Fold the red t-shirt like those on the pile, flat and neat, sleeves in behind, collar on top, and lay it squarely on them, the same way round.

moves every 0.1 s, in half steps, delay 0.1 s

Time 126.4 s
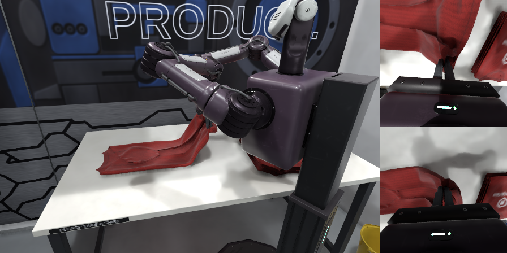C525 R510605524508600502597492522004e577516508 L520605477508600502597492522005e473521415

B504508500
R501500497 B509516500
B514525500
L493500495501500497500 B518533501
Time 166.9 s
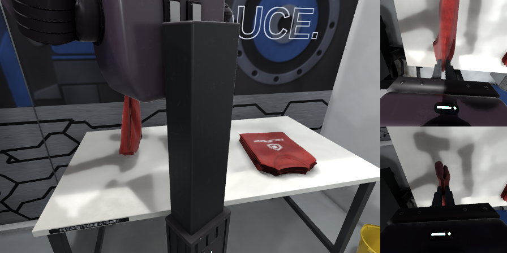C525 R423551509500600499598500522007e495462497 L435551455500600500598500522009e385460405

hold
hold
R504496495503502501500 L499498494500502500500
R506494494503506501500 L495498491499506498500
R507494492501508502500 L492498489499508498500
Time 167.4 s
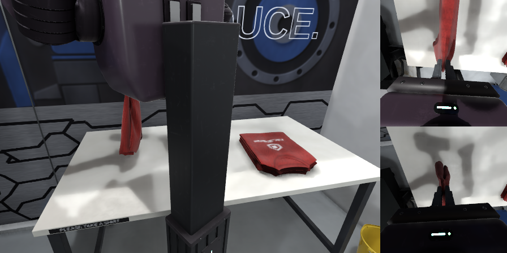C525 R423551508500600500598500521007e495462497 L435551455500600500598500521009e385460404

R509496491500508500500 L491498487500510500500
R510496490500510500500 L491498487500510500500
R510496490500512500500 L489498488500512500500
R512496489500514500500 L486498487500514500500
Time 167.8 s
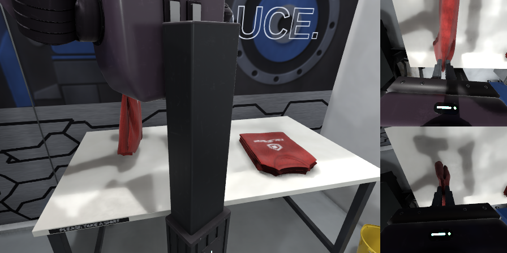C525 R425551507500600500599500515007e498462498 L433551453501600500599499515009e383460402

R512498489500514500500e504494498 L485496485500514500500
R514498488502514499500e504488495 L485496485500514500500
R515496485502516499500e505490497 L484498484500516500500
R516496482500516500500 L484498484500516500500
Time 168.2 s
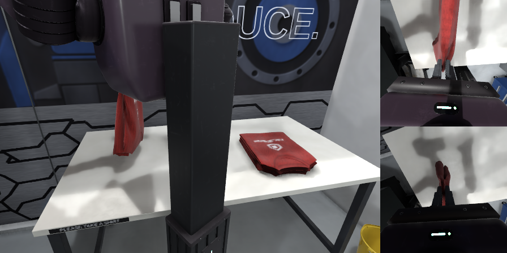C525 R428551506500600501600500504007e500461498 L430551451501600500600499504008e381459399

R514496483500516500500 L482496484500518500500
R514496483500518500500 L481496485500518500500
R516496482500518500500 L480498484498518501500
R516498480500518500500 L480498484499518503500
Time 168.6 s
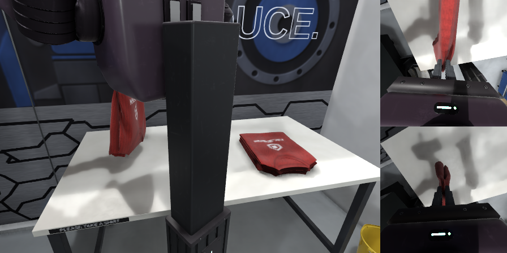C525 R431550503500600501600500491007e503461499 L426550448501600500600499491008e378458395

R515496478500520500500 L480496484501518502500
R514496476500520500500e504492495 L478496485500518500500
R513496475500518500500e502482492 L478498485500520500500e493492479
R513498475500518500500e502488495 L480498484500520500500
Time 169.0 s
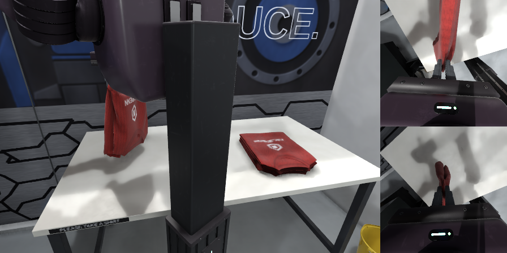C525 R434550499500600501597501476007e506460499 L421550445500600500597500477008e376457391

R512498475500518500500 L481496485500518500500
R512498475500518500500 L479498486500518500500
R512496475500518500500 L479498486500518500500
R511496474500518500500 L479498486500518500500
